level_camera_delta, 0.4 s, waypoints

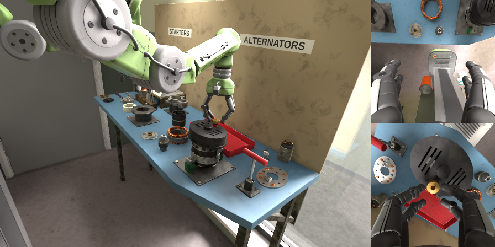R 127 309 706, 0 100 0, -96 0 29, 31, tips 18 -23 147, 18 23 147, -18 23 147, -18 -23 146. L -171 202 737, 0 100 0, 58 0 -82, 126, tips 18 74 147, 18 -74 147, -18 -74 147, -18 74 147. Base. Camera 500, 2 43 90, 100 -4 0

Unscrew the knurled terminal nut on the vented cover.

R511500489501608501501i500501500m500500500r500500500 L500500499500500500500 B501500500
